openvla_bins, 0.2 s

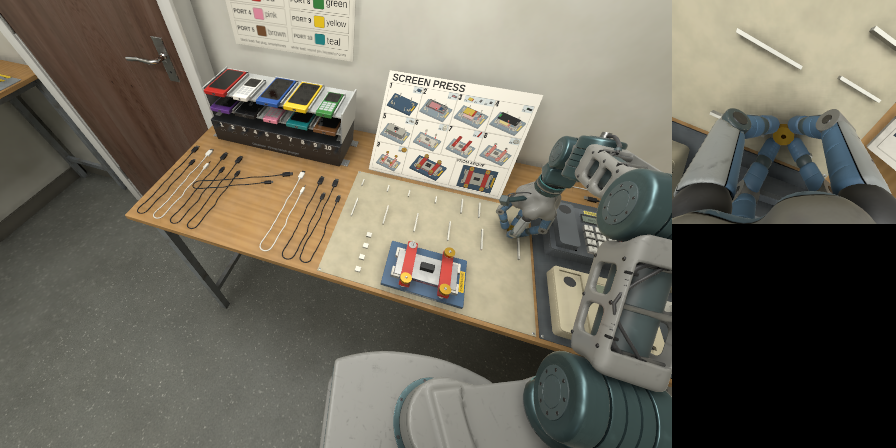R 501 11 830, 0 60 80, 58 -65 49, 23, tips 0 -21 157, 20 0 158, 0 21 158, -21 0 158. Base. Camera 690, 0 -60 -80

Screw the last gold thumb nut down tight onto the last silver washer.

128 128 128 128 128 128 10 128 133 125 121 128 123 128 121 123 136 128 123 128 128 128
